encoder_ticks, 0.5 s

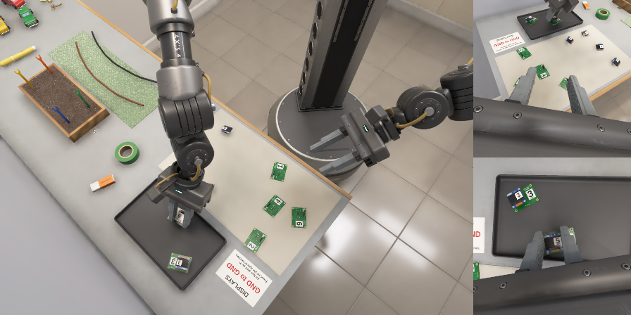R joints 81 50 -116 64 -39 -16 -44, 646 -579 869, 42 -28 -86, -50 -87 4, 26. L joints 58 -7 -70 65 -36 -13 -137, 563 -255 967, 20 -83 -52, -98 -15 -15, 48. Torso joints 807. Camera 845 -427 1556, -45 -1 -89, 5 100 -4
2973,2617,730,2780,1603,1872,1549,26,2710,1974,1246,2783,1640,1905,489,48,807

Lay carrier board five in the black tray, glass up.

2941,2601,731,2746,1631,1879,1544,0,2710,1974,1246,2784,1640,1904,489,48,807
